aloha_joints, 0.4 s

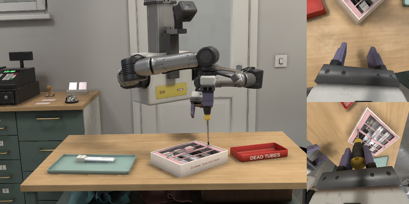R joints 104 31 -92 64 -81 100 -11, 650 -243 221, 0 0 -100, 71 -71 0, 31. L joints 87 11 -86 107 -122 66 51, 483 -138 126, 41 -50 -76, -77 -64 1, 56. Torso joints 250. Base. Camera 1667 -1161 496, -82 54 -19, 55 83 -3
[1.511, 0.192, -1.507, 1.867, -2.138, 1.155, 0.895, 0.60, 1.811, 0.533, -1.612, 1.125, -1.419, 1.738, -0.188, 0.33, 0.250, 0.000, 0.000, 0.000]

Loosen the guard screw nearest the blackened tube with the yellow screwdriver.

[1.511, 0.192, -1.507, 1.867, -2.137, 1.155, 0.894, 0.60, 1.787, 0.533, -1.569, 1.122, -1.451, 1.755, -1.071, 0.23, 0.250, 0.000, 0.000, 0.000]
